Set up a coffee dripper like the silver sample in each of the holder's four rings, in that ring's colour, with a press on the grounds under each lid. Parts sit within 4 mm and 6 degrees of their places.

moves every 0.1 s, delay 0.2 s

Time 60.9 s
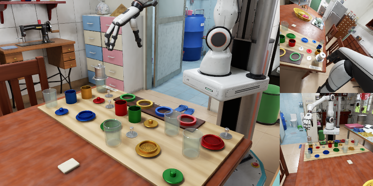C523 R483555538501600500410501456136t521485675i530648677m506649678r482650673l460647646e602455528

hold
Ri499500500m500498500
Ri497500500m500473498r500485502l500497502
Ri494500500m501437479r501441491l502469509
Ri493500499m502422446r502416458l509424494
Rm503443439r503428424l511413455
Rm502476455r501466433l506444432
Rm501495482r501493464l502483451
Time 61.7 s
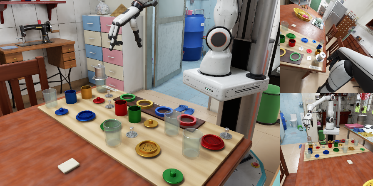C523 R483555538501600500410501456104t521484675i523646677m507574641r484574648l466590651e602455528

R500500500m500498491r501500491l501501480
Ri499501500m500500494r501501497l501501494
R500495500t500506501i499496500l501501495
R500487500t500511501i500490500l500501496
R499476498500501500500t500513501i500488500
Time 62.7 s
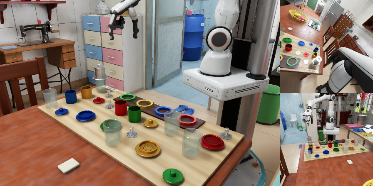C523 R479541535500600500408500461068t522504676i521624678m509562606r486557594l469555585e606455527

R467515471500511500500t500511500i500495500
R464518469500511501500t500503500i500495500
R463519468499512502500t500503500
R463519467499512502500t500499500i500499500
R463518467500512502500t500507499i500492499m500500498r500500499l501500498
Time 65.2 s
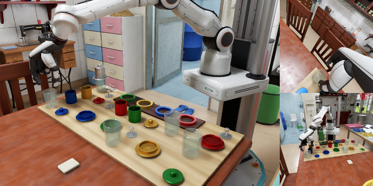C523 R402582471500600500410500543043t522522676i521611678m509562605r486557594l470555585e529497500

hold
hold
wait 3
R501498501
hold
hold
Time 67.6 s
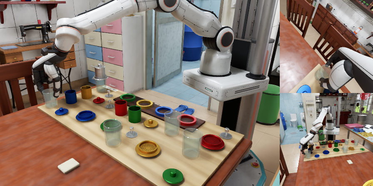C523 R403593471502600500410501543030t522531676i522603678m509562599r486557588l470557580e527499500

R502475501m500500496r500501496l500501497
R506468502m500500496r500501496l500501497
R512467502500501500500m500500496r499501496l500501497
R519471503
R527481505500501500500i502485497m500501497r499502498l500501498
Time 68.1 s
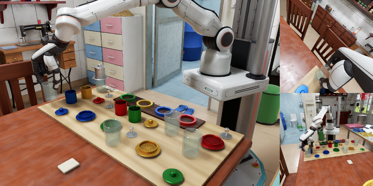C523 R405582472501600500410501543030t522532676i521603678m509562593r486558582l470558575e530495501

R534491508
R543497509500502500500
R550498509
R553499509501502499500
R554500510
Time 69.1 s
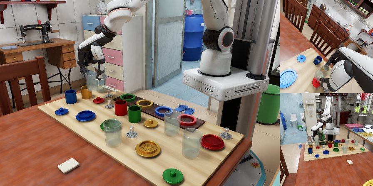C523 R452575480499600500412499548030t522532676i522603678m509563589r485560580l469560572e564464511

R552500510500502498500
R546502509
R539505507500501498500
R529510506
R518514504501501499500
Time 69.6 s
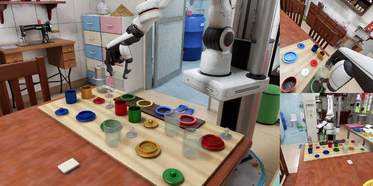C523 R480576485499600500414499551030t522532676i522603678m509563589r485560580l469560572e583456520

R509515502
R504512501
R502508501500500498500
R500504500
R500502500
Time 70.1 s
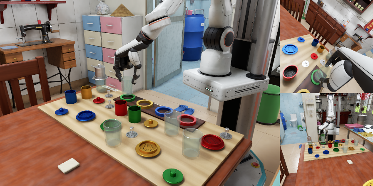C523 R487583486500600501414499552030t522532676i522603678m509563589r485560580l469560572e586456521

hold
hold
hold
R500502501
R500505502t501511498i501489498m500501500r500501499
R500510502t500504500i500496500
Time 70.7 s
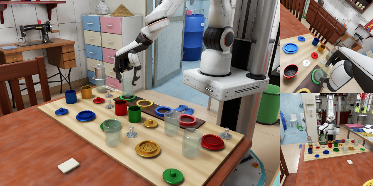C523 R487584486501600500414500552030t522532676i522603678m509563589r485560580l469560572e585456520

R500513501t500499500i500501500m500499500r500499500
R500510500t500499500i500501500m500499500r500499500
R501504500500500501500t500498500i500502500
Rt500498500i500502500
Rt500494500i500505500m500500503r500500502l500499502
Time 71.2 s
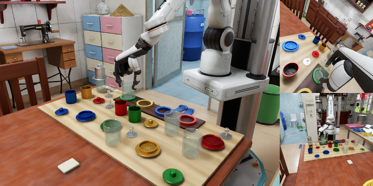C523 R487590486501600500414500552033t522530677i521605678m509563589r486560580l469560572e582457518

Ri500505500m500499508r500499505
R500500501i500503500m500499508l501497507
Rm500500509r500498509l501499504
Ri500499500m500500508l501498507
Rm500500507r500499506l501499506
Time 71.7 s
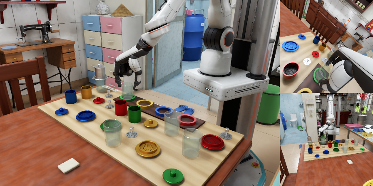C523 R487590486500600501414500552041t522524677i521610678m509562596r486559584l469558575e582457518

R500500501r500500503
Rm500500502r500500503
Rl500500501
hold
hold
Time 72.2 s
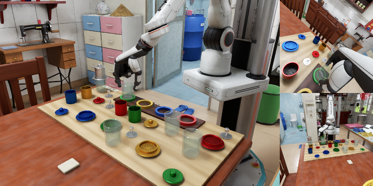C523 R487590486500600501414500552041t522524677i521610678m509562605r486557592l470556584e582457517

R500491501
R500483500t500498500i500502500
R500476496
R500474489
R498478475
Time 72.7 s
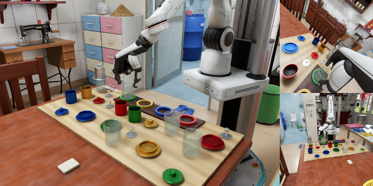C523 R487585486500600500414500552042t522523677i521610678m509562605r486557594l469556584e584457519

R497485461
R496493451
R496498448
R496501448
R496501448
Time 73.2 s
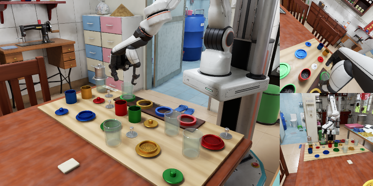C523 R485577467500600501415499552043t522522677i521611678m509562605r486557594l469556584e582457515

R495501448
R495501448
R496501449
R496501448
R496502449
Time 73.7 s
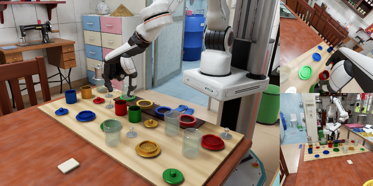C523 R482578440500600502415499552043t522522677i521611678m509562605r486557594l469556584e572465497

R496502450498499500500
R496502457
R497503463
R498505471
R498505478
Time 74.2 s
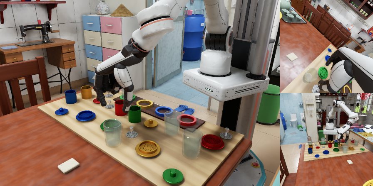C523 R480580411500600501414499552043t522522677i521611678m509562605r486557594l469556584e565478479

R498505486
R499506492
R500505497
R500503500
hold
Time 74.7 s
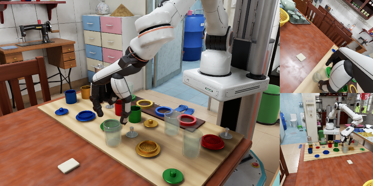C523 R479583401500600501414500552043t522522677i521611678m509562605r486557594l469556584e562486471

R500501501
hold
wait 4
R501498502
hold
hold
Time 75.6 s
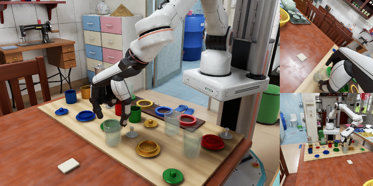C523 R478585401500600500414500551043t522522677i521611678m509562605r486557594l469556584e562487471

hold
R501503503
R501508504501500499500t500504500i500497500
R501514504t500510500i500491500
R501518502t500513500i500487500
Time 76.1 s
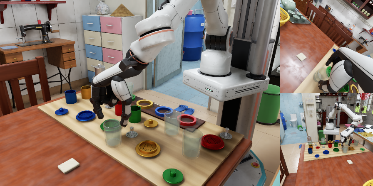C523 R479586401500600500414500551043t522522677i521611678m509562605r486557594l469556584e562486471

R501513502t500501500i500498500
R500505501t500504499i500495499m500500499r500500499l501500499
Rt500509498i501490498m500500496r500500496l501501496
Rt501515497i502485497m500500495
Rm500500495r500500496l501501496
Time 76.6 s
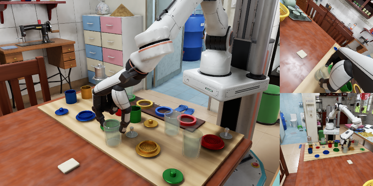C523 R479592402501600501414500551032t521530676i522603678m509562605r486557593l470556584e561489470

Rt501515497i501485497m500500495r500500496l501501497
R501498501t501515498m500500496r500500496l501501497
R501493501m500500496r500501496l500501497
R501487502m500500496r500501496l500501497
R503478504
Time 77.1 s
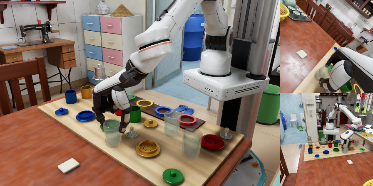C523 R479592402501600501414500551030t521531676i521602678m509562597r486557586l470558578e561489470

R506472507m500500496r499501496l500501497
R512472513
R518476520m500501497r499501497l500501497
R526481529
R532487535500500500500m500502498r500502499
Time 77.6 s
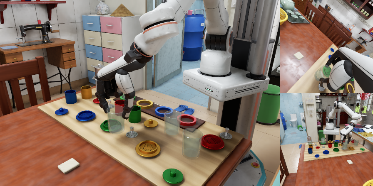C523 R483580406501600501414500551030t521531677i521602678m509562591r486558581l469559573e565482475

R535493539
R536497540
R537499540
R538499541
R537500541
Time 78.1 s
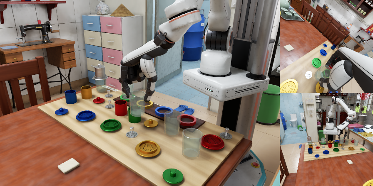C523 R501575425500600500414500551031t521531677i521602678m509564589r486560580l469560572e577466491

R536501539
R531504534501501499500
R526507529
R520510523
R514512516
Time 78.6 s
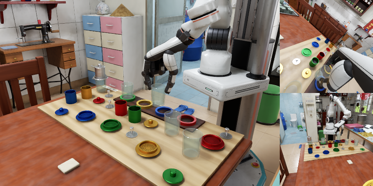C523 R520577444499600500414500552031t521531677i521602678m509564589r486560580l469560572e589457510

R508512509
R504510505
R502507502
R501504501500500500500
R500502501
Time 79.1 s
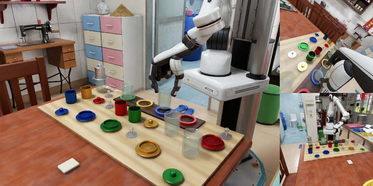C523 R525583451500600500414500552031t521531677i521602678m509564589r486560580l469560572e591456513

hold
hold
hold
R499501501500500499500
R498505502499500498500t501511498i502489498r500501499
R498510502t500504500i501496500r500501500
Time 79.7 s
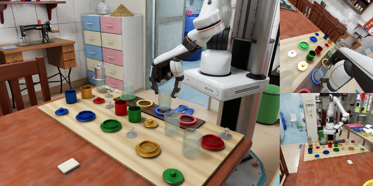C523 R525584451500600500414500552031t521531677i521602678m509564589r486560580l469560572e591457513

R499513502500500499500t500499500i500501500r500499500
R500509501t500499500i499501500r500499500
R500504501t500498500i499502500
Rt500498500i500502500
Rt500494500i500506500m500499503r500500502l500499502
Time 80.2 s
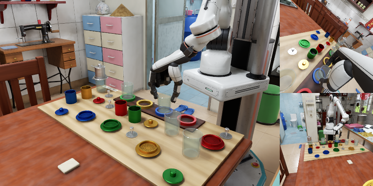C523 R525589451502600500414502552034t521529677i521604678m509564589r486560580l469560572e589457510

Ri501504500m500499508r500499505
Rm500497511l500499506
R500498501t500499500m500498510r500498509l502496506
R500491501i500501500m500500508l501497508
R501483500t500499500i500502500m500501505r500499506
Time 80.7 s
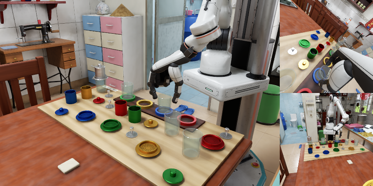C523 R525589451502600500414502552041t521523677i521609678m509562596r486559584l469558575e589457510

R502477495l500501504
R503476488r500500503l501500502
R506481474m500500501l501500502
R509488460
R511495451
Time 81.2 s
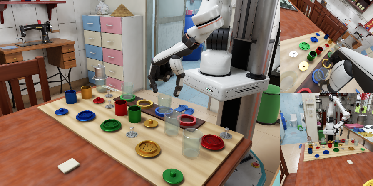C523 R526580448502600500414502552043t521522677i521611678m509562605r486557592l470556583e591456513

R512499448500500501500
R512501446
R512501446
R512502447
R511502449
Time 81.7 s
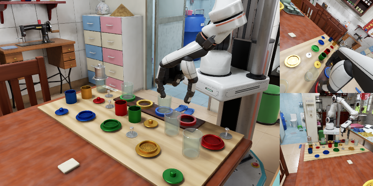C523 R531577422500600501415500552043t521522677i521611678m509562605r486557594l470555585e588462495

R510503453
R509504460
R507505469498499500500
R505506476
R504506484
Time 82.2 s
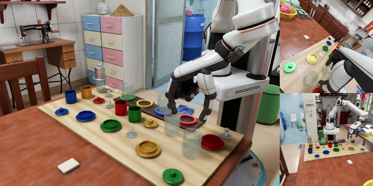C523 R537579395500600502415500552043t521522677i521611678m509562605r486557594l470555585e587474475

R502507490
R501505496
R500504499
R500501501
hold
